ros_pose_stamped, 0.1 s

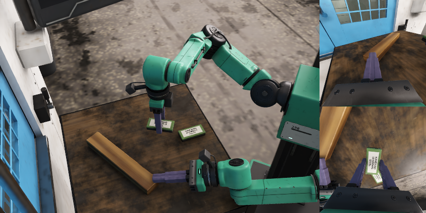R 306 -473 69, -1 1 -100, -97 -25 1, 39. L 475 -403 41, 35 -91 -23, -93 -36 0, 0. Camera 901 -150 847, -61 -33 -72, -44 90 -4
right_pose: {position: {x: 0.3064, y: -0.4728, z: 0.0688}, orientation: {x: -0.790, y: 0.613, z: 0.006, w: 0.001}}
right_gripper: {position: 0.0390}
left_pose: {position: {x: 0.4747, y: -0.4033, z: 0.0409}, orientation: {x: 0.645, y: -0.443, z: 0.513, w: 0.352}}
left_gripper: {position: 0.0000}

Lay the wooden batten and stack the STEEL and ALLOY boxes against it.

right_pose: {position: {x: 0.3546, y: -0.4935, z: 0.0676}, orientation: {x: -0.694, y: 0.720, z: -0.003, w: 0.000}}
right_gripper: {position: 0.0291}
left_pose: {position: {x: 0.4741, y: -0.4040, z: 0.0367}, orientation: {x: 0.648, y: -0.446, z: 0.508, w: 0.351}}
left_gripper: {position: 0.0004}
